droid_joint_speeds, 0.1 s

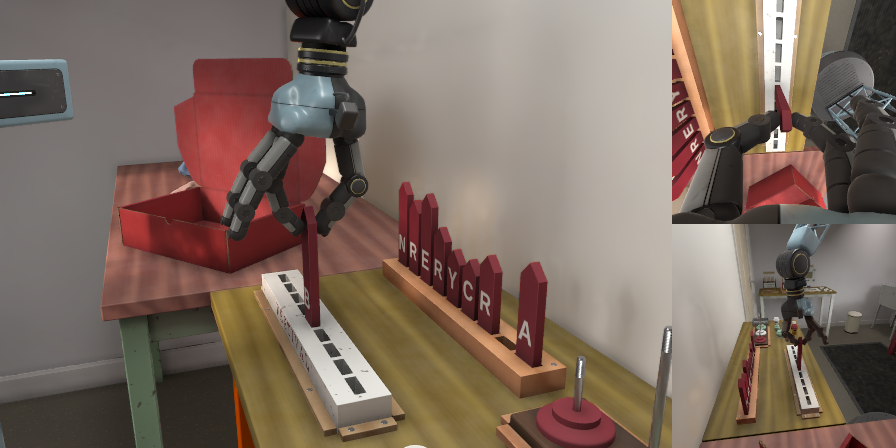R joints -3 46 43 117 -48 43 -154, 500 333 176, -8 -9 -99, -63 -77 12, 10, tips 0 -17 175, 30 95 176, 0 16 178, -30 95 176. Torso joints 661. Base. Camera 933 -273 385, -52 80 -28, 84 54 -3

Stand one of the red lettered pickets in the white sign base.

[0.03, -0.04, 0.04, 0.01, 0.04, 0.03, -0.02, 0.85, 0.000, -0.057, 0.008, 0.000, 0.087, -0.046, 0.000, 0.053, 0.003, 0.000, 0.087, -0.046, 0.000, 0.000, 0.000, 0.00]
